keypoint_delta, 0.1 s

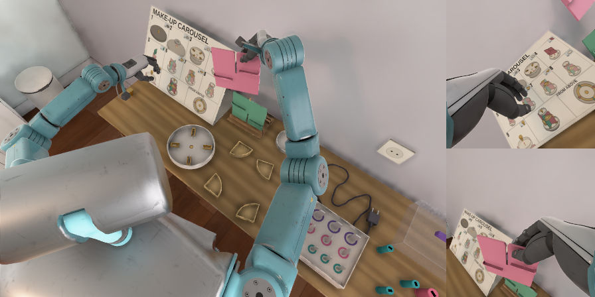R 67 520 587, -47 83 29, 38 -10 92, 0, tips 15 37 124, 24 52 126, 6 52 125. L -260 712 704, 32 87 38, -55 50 -68, 17, tips 15 -31 124, 24 -63 125, 7 -63 125. Base. Camera 923, 1 88 47, 100 -1 0

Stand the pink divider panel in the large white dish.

R458515475496497496491498488t501509497i499495498m500496498 L500500500503497503498501497t500500500i500499500m500499500 B500500500
